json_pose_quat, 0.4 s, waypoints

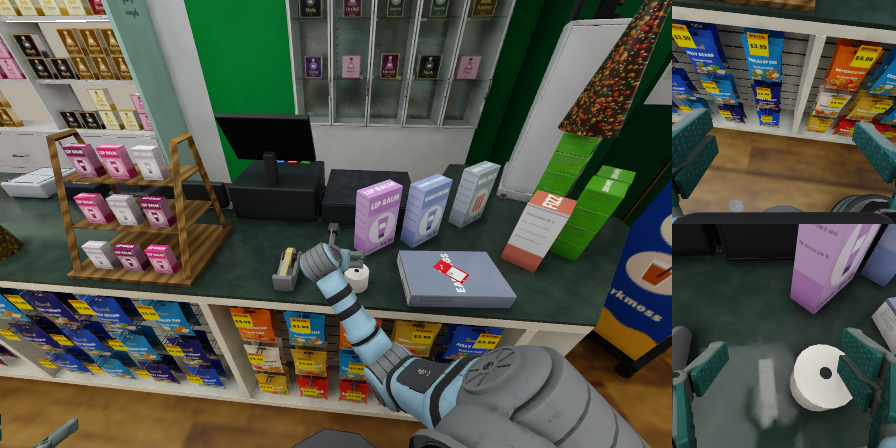R 493 -410 101, 46 -63 -63, -79 -61 5, 100. L 527 233 72, 62 -53 -58, -62 -78 5, 120. Camera 88 -56 596, 63 -52 -58, -64 -77 0
{"right": {"position": [0.493, -0.410, 0.101], "rotation": [0.209, 0.815, -0.386, 0.378], "gripper": 0.100}, "left": {"position": [0.527, 0.233, 0.072], "rotation": [0.170, 0.844, -0.280, 0.423], "gripper": 0.120}}

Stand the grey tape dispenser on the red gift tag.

{"right": {"position": [0.591, -0.286, 0.093], "rotation": [0.126, 0.869, -0.286, 0.384]}, "left": {"position": [0.527, 0.234, 0.072], "rotation": [0.171, 0.844, -0.281, 0.424]}}
